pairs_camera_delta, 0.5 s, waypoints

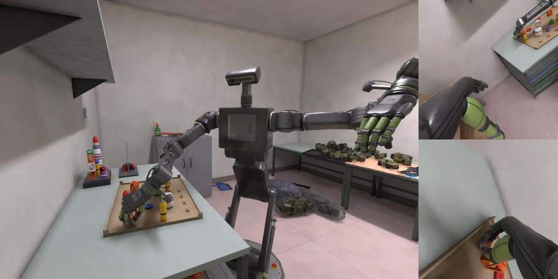R -310 323 762, -28 85 45, -74 10 -66, 8, tips 14 35 124, 25 57 126, 7 58 125, -10 40 61, -21 40 55. L 444 17 510, -1 99 15, 94 -4 35, 96, tips 15 12 123, 21 -106 124, 4 -106 125, -13 -107 122, -28 -104 102. Base. Camera 459, 0 -99 -15

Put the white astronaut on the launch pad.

R: position x=-14 y=-80 z=+6 rotation rx=-0.1 ry=+0.5 rz=+0.2 grip=-8 thumb thumb_x=+4 thumb_y=+15 thumb_z=-5 index index_x=-2 index_y=-10 index_z=-4 middle middle_x=+0 middle_y=-6 middle_z=-3 ring ring_x=+0 ring_y=+2 ring_z=-4 little little_x=+0 little_y=+1 little_z=-3 | L: position x=+0 y=+0 z=+0 | base forward=+0 left=+0 turn_left=+0.0
